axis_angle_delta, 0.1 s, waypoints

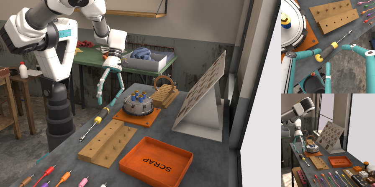R 366 -90 65, 8 -53 -84, -79 -55 27, 60, tips 0 -29 200, 44 25 200, -25 14 200. Base. Camera 848 -803 482, -37 84 -40, 91 42 4

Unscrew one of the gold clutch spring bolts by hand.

position: 0.4 0.3 0.4; rotation: 0.10 0.00 -1.00 12.1; gripper: 4.8; thumb: 0.0 0.7 0.0; index: -0.7 -0.4 0.0; middle: 0.5 -0.3 0.0
base: 0.0 0.0 0.0
